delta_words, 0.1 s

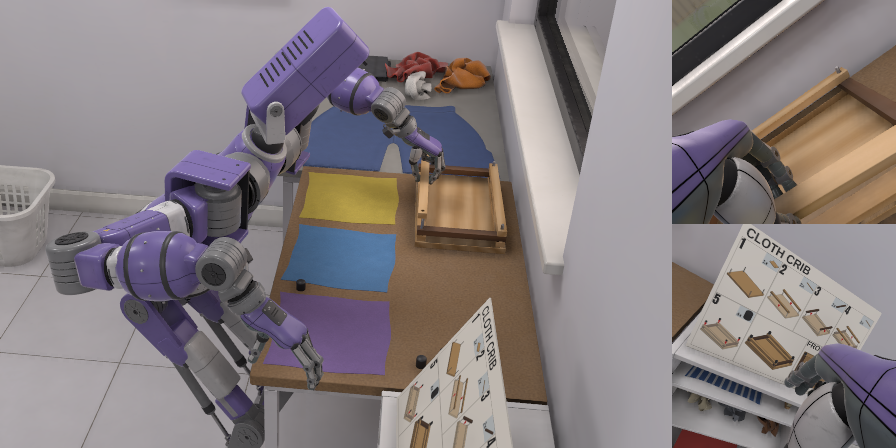R -53 1006 1136, 0 100 0, 94 0 -33, 96, tips 15 -12 123, 21 106 124, 4 106 125, -13 107 122. L 272 1104 1993, 3 100 0, -100 3 8, 17, tips 13 -29 125, 24 -60 125, 6 -61 125, -10 -43 56. Base. Camera 1209, 2 53 85, 100 -3 0

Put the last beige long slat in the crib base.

R right 0 L left 1 down 4 tipnear 1 ccw 1 close 14t502478493i498510496m500509496r500500500
